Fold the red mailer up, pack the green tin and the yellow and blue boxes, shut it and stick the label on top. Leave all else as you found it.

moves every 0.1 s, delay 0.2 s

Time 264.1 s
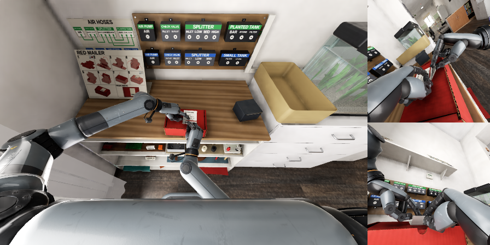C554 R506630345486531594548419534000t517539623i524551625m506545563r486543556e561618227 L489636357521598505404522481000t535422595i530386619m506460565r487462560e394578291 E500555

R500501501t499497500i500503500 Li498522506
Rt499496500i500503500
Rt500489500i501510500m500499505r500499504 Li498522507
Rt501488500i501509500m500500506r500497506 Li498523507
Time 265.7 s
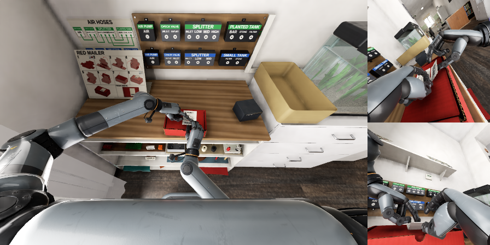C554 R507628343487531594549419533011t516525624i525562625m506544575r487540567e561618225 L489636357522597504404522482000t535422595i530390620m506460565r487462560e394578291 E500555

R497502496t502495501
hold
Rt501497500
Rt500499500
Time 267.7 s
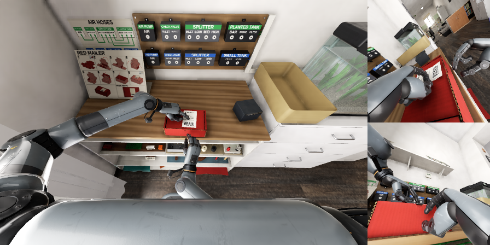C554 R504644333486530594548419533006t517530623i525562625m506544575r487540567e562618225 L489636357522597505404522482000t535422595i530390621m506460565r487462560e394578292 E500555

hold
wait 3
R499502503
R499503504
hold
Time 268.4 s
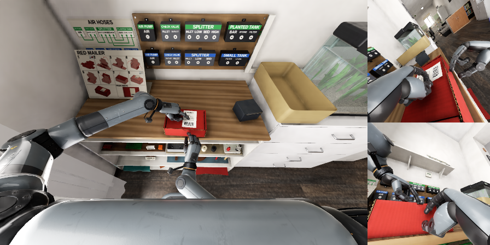C554 R504644334486531594548419534006t517530623i525562625m506544575r487540567e561618225 L489636357522597505404522482000t535422595i530390621m506460565r487462560e394578292 E500555

hold
hold
L497507500i498522504
L499500501
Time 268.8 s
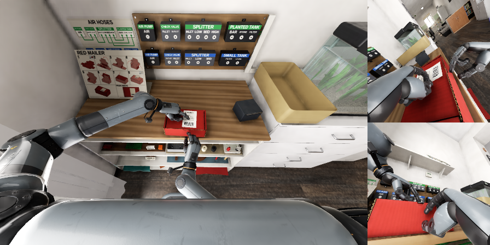C554 R504645334486531594548419534006t517530623i525562625m506544575r487540567e561618226 L489636357522597505404522482000t535422595i530390621m506460565r487462560e394578292 E500555

L501496503
L500495506i498518502
L501497515
L501499525500501502500i499508501
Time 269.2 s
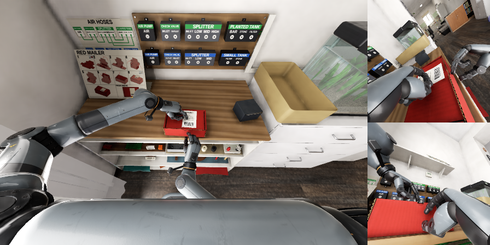C554 R504644334486531594548419534006t517530623i525562625m506544575r487540567e561618225 L489633358518598503403518481000t535422595i528406624m506460565r487462560e395576293 E500555

L501501527i500502501
L501503523i500498501
L500508513i500497500
L498512505i501495500
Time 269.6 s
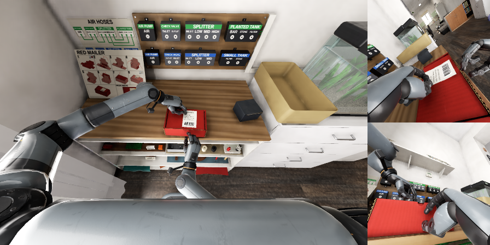C554 R504645334486531594548419534006t517530623i525562625m506544575r487540567e561618225 L490632368518598503403518483000t535423595i528409625m506460565r487462560e401577298 E500555

L496517501i501494500
L496520501i501494499
L499519501i501494499
L501517500i501495499
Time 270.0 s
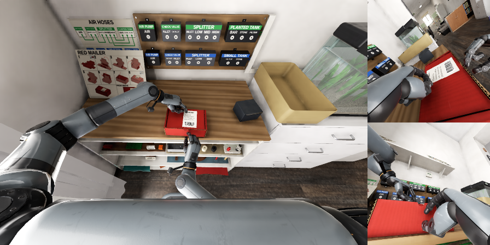C554 R504645335486531594548419534006t517530623i525562625m506544575r487540567e562618226 L489633370520598504404520483000t535423595i528401624m506460565r487462560e402578299 E500555

R502501504 L502515492i501495499
R502500504 L501512483i501495499
R500500504 L499511477i500497499e489496493
R500501505 L499509476i500501501
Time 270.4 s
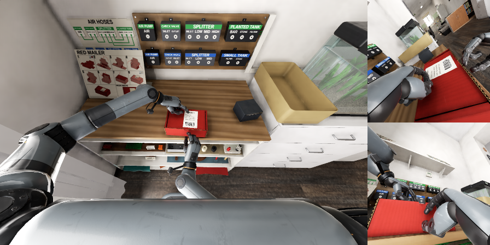C554 R504644334486531594548419534005t517530623i525560624m506544575r487540567e562618225 L489635366520598504404520482000t535423595i530387620m506460565r487462560e399579296 E500555

Ri500503501 L499507478i500503502
L499506479i500504502
L497505479i499507503
Ri501505501 L497505479i499509504
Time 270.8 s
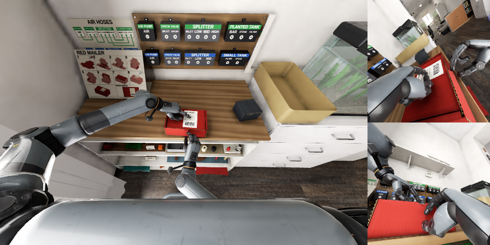C554 R504644335486531594548419534004t517531623i525560624m506544575r487540567e561618226 L488636357519598504404519482000t535423595i531380617m506460565r487462560e394577292 E500555

L498505479
L498505479499500502500i499509504
Ri501505502 L498505479i499510504
Ri501506502 L498505480i499511504
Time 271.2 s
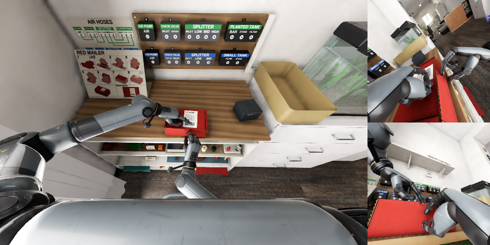C554 R504644335486531594548419534005t517531623i525561624m506544575r487540567e561618226 L488636348518598504404519481000t535423595i530382617m506460565r487462560e389577287 E500555

L499505487i499512505
Li499512504
Ri501506502 Li499512504
L499505499i499513505
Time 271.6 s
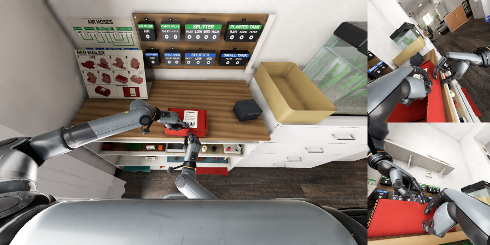C554 R504645335486531594548419534005t517531623i525561625m506544575r487540567e561618226 L487636343518598504404519481000t535423595i530386619m506460565r487462560e387576284 E500555

Ri501507502
Li499513504
L499505499i499514504
R501501503i501508501 L500499500i499514504
R501501501 L501493502i499513504
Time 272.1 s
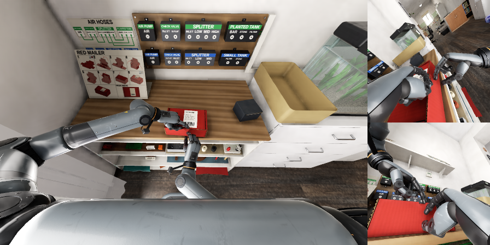C554 R504645335486531594548419534005t517531623i525561625m506544575r487540567e561618226 L488636343519598504404519481000t535423595i530389620m506460565r487462560e387576284 E500555

R501500499 L502493507500502502500i499511503
R500499497 L504496510i499508502
Ri500501500 L504501510i500505501
Ri500496499 L502505508i500498500
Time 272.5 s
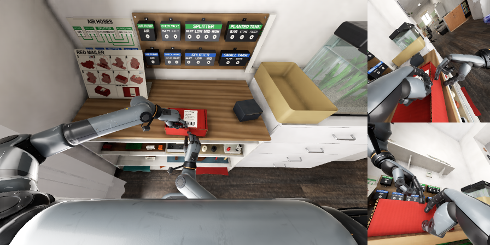C554 R504644334486531594548419534009t517531623i525568626m506544575r487540567e561618225 L489633345517598503403517483000t535423595i528402624m506460565r487462560e389575286 E500555

R500501500i500494499 L499510504i501495499
L496515502i501494499
L496519500i501495499
L496521499i501495499
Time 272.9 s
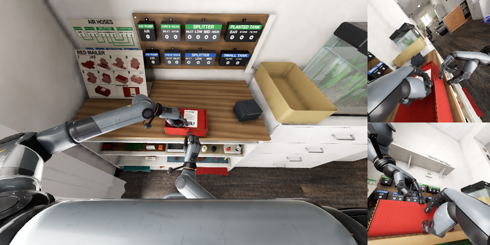C554 R504645334486531594548419534006t517530623i525563625m506544575r487540567e562618225 L489634347519598504403519483000t535423595i529397623m506460565r487462560e390577288 E500555

L498519499i501495498
hold
R502501502 L502514500498500506500
Li499507503
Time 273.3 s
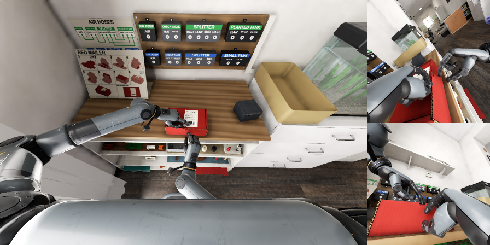C554 R504645334486531594548419534006t517530623i525563625m506544575r487540567e562618225 L488637347521598504404522483000t535423595i530383617m506460565r487462560e390578286 E500555

Li499508504
Li499509505
Li499510505
Li499511505
Li499510504
R502501502
Li499511505
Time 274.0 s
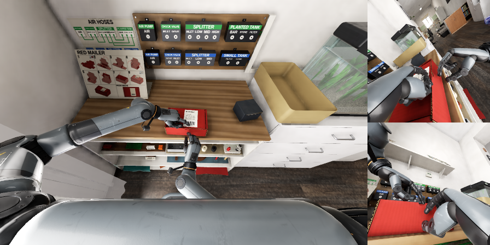C554 R504645334486531594548419534006t517530623i525563625m506544575r487540567e562618225 L488637347521598504404522483000t535423595i530383618m506460565r487462560e390578286 E500555

hold
R501500501 Li499512505
Li499514506
R503497496t500493500i501506500 L501505500i499514506
R507490485t500488500i501512500 L503494500i498515506
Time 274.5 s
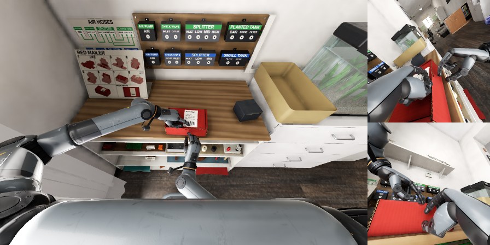C554 R505644334486531594548419534006t517530623i525563625m506544575r487540567e562618225 L488637347521598504404522483000t535423595i530384618m506460565r487462560e390578286 E500555

R515482481t500483500i502516500 L503485501i498517505
R527477485t500484500i502516500 L499479500500499504500
R535475490e530485481 L491477499500498502500i500503500
R540474493 L479479498500497501500i501492498
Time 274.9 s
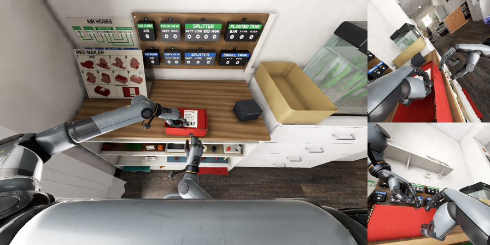C554 R509639327486532594548420534026t517517623i526576625m506544575r487540567e568614215 L488632347518598503403518483000t535423595i529400624m506460565r487462560e389575287 E500555

R543474495 L468482498500496501500i501489497e479476483
R543474494 L460483498500495500500
R533479495 L457482497500494500500i500496498
R515490498 L457482496500494500500
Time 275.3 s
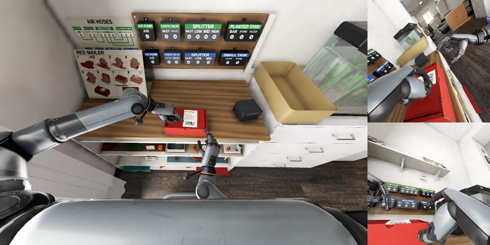C554 R527627324485531594548419534038t517509623i527584625m506544575r487540567e582605206 L478623346516599504404517478000t535423595i529393622m506460565r487462560e380565280 E500555

R504498500 L457482497499494500500
L456483498499494500500i500499500
R500501500 L467487498500496500500
L485494498
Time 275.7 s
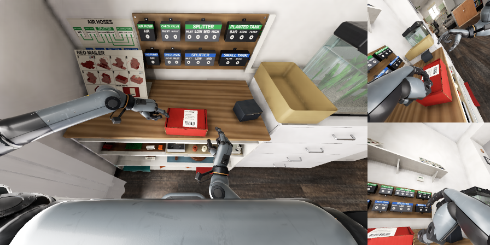C554 R534623323486531594548419534038t517509623i527584625m506544575r487540567e585602205 L459615345516599506407517469000t535423595i529390620m506460565r487462560e373552268 E500555

hold
hold
hold
hold
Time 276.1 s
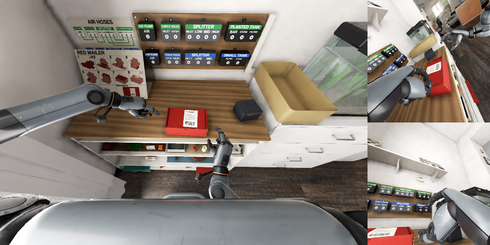C554 R534623323486531594548419534038t517509623i527584625m506544575r487540567e585602205 L452613345516599507407517467000t535423595i530390620m506460565r487462560e372550265 E500555

L500500500
R499500498
L499500500
hold
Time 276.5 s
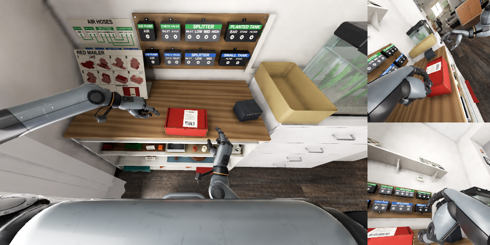C554 R534623323486531594548419534038t517509623i527584625m506544575r487540567e585602205 L452613345516599506407517467000t535423595i530390620m506460565r487462560e372550265 E500555

hold
hold
hold
hold
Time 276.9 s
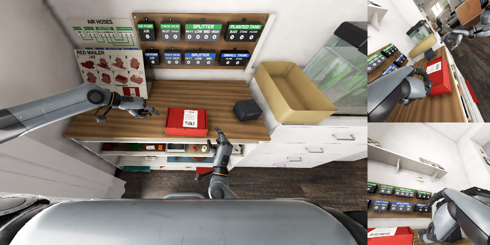C554 R533623322486531594548419534038t517509623i527584625m506544575r487540567e585602205 L452613345516599506407517467000t535423595i530390620m506460565r487462560e372550265 E500555

hold
hold
hold
hold
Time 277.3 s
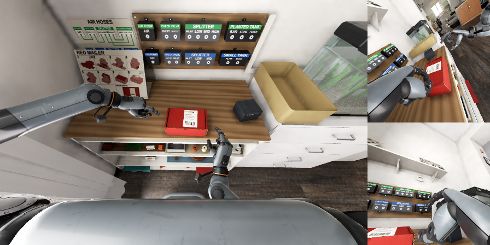C554 R533623322486531594548419534038t517509623i527584625m506544575r487540567e585602205 L452613345516599506407517467000t535423595i530390620m506460565r487462560e372550265 E500555

hold
hold
hold
hold
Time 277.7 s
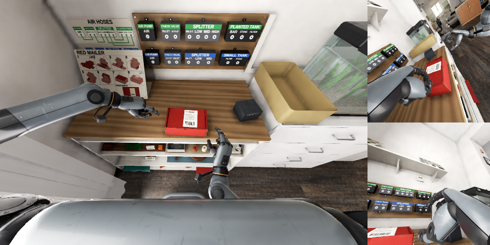C554 R533623322486531594548419534038t517509623i527584625m506544575r487540567e585602205 L452613345516599506407517467000t535423595i530390620m506460565r487462560e372550265 E500555

done
